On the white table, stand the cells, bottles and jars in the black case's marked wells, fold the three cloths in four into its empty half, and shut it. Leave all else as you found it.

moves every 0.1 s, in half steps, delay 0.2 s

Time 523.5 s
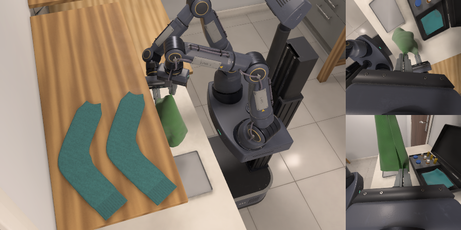C556 R493817484517532407402500482002e534746568 L507773466500600501406500534002e581739471

R505496516506494500500 L506500502499538502500e504498499
R506496515506494502500 L505500504500536500500
R508496515506496502500 L507500504500538500500
R508496513506496502500 L508500503500538500500
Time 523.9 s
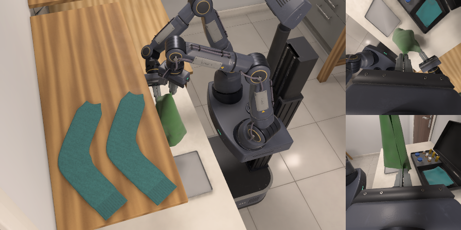C556 R493816487520536409402500478002e536746569 L508773467500600500419500559002e582739470

R511496512506496502500 L508500503500536500500
R508498513506498502500 L505500504500536500500
R508496513506498502500 L506502502500536500500
R510496514508496503500 L508502503500538500500
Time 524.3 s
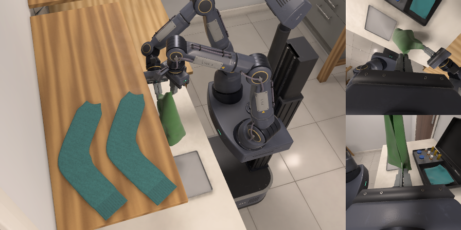C556 R495816490522540411403500476002e538745570 L509773467500600500439500579002e584738468

R510496514508496503500 L507502504500538500500
R510498514506498502500 L507500504500536500500
R510498514506498502500 L507500504500538500500
R511496512506498502500 L508500503500538500500
